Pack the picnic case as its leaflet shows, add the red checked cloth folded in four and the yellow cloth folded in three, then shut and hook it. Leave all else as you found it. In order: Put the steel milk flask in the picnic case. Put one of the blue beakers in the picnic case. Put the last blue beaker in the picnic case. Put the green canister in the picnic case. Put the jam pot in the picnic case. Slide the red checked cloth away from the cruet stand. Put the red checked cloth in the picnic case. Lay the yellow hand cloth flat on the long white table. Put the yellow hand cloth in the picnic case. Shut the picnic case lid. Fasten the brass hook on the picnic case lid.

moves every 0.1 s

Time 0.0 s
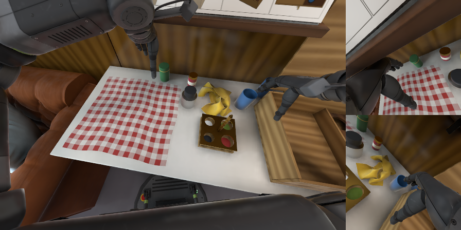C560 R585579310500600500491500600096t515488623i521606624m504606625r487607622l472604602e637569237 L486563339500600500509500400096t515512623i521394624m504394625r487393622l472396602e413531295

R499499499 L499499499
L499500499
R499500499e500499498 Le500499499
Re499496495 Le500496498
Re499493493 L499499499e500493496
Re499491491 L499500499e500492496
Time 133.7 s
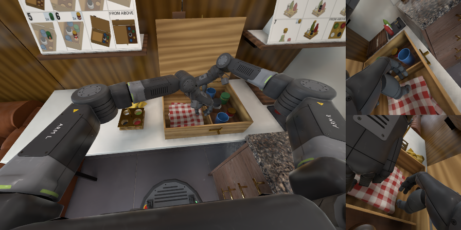C553 R537617376500600500400500505022t515528624i524566625m506566625r490540566l478539560e595560310 L539617343500600499401500485023t515472624i524434625m506434625r490459566l479461560e445564308

R503476495500506500500 L476472501493493502500
R504482493500509500500 L465475502489490502500
R506485492500510500500 L457477502487487502500
R506487492500511500500 L452479502485486501500e465489496
R506487492500511500500 L452480502485486501500
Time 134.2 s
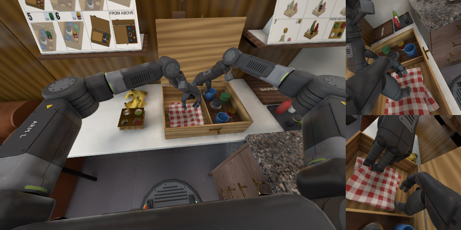C553 R540610373500600501402500520034t515523624i524571625m506572625r490540566l478539560e603555306 L521606344500598479406493467034t515478624i524429625m506429625r490459566l479461560e432558308

R506488492500512500500 L451480502485487500500
R506489491499512500500 L451481501485487499500
R507488492500511500500 L450481502485487498500
R506487492500511500500 L451481502485487498500e468495489
R507488492500511500500 L451481502485487497500e468495487
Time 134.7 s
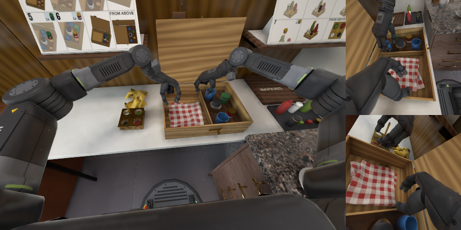C553 R543604370500600500408500538034t515523624i524571625m506572625r490540566l478539560e610551300 L498596344509590457415485450034t515478624i524429625m506429625r490459566l479461560e415556303

R506488491500512500500 L450480502486487496500e468495486
R506488491500512500500 L448480501486488495500
R506487491500512500500e510489490 L447480501486488494500
R507487491500512500500e510488489 L445480501486487493500
R507487491500512500500 L444480501486487492500
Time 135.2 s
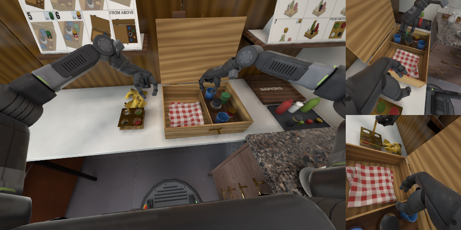C553 R547599366500600500417500556034t515523624i524571625m506572625r490540566l478539560e617546295 L474586345529576442425479437034t515478624i524429625m506429625r490459566l479461560e399555295

R507487491500513500500 L444479501487488491500
R507487491500513500500 L445480501487488490500
R508487491500513500500 L445479501488488489500
R508487491500512500500 L444479500489488488500e480500482
R508487491499512500500 L446480499491489488500e482499483
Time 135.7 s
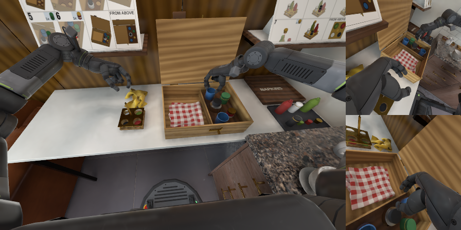C553 R551593362499600500431499572034t515523624i524571625m506572625r490540566l478539560e621543289 L448576345553556437436478427034t515478624i524429625m506429625r490459566l479461560e388556285

R507488492499512500500 L448482499492490489500e485499483
R506489493500510500500 L457484499493491490500
R504492494500507499500 L469488499495494492500
R503495496500504499500 L482493499497496495500
R501498498500502500500
